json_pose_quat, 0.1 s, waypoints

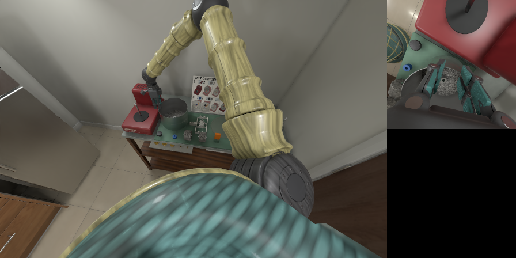R 841 -308 197, 1 0 -100, 83 -56 1, 38. Base. Head -39 52. Camera 108 -48 839, 47 -39 -79, -64 -77 0
{"arm": {"position": [0.841, -0.308, 0.197], "rotation": [0.004, 0.883, 0.469, 0.002], "gripper": 0.038}, "base": [0.000, 0.000, 0.000], "head": [-0.689, 0.910]}

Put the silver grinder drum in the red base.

{"arm": {"position": [0.836, -0.307, 0.175], "rotation": [0.002, 0.883, 0.469, 0.002]}, "base": [0.000, 0.000, 0.001], "head": [-0.680, 0.907]}
